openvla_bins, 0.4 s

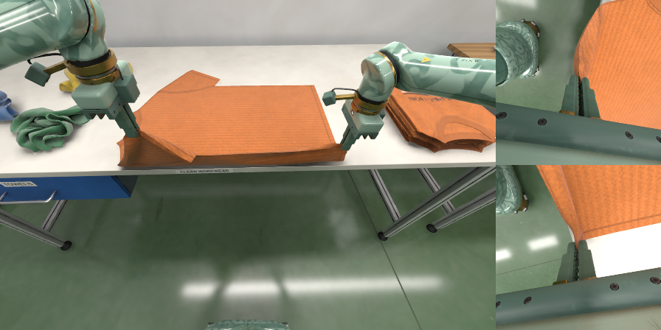R 266 -56 566, -1 62 78, 0 -78 62, 4. L -244 -74 439, 0 61 79, 2 -79 61, 3. Base. Head 0 52. Camera 1283, 0 -62 -79

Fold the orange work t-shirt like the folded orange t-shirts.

128 116 134 128 128 128 0 129 89 146 128 128 128 0 128 128 128 128 128
